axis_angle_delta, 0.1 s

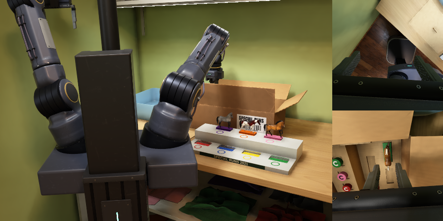R 621 -414 138, 0 1 -100, 84 -55 0, 31. L 457 264 504, 0 0 -100, 0 -100 0, 110. Base. Camera -997 -123 565, 95 -3 -30, -4 -100 -4

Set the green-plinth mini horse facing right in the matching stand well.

right position: -0.1 0.0 -2.1; rotation: -0.35 0.32 -0.88 0.6; gripper: 3.6
left position: 0.0 0.0 0.0
base: 0.0 0.0 0.0
